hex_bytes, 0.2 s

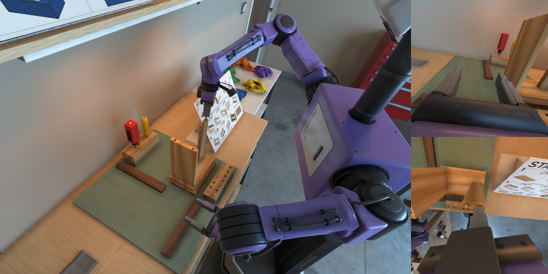R 55 560 713, -1 100 -1, 19 1 98, 0. L 23 745 373, -88 0 48, 48 0 88, 72. Base. Camera 874, 6 70 71, 100 -9 0

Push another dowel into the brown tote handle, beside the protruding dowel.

80580C878800800800FF58008008008008008003CD800800800
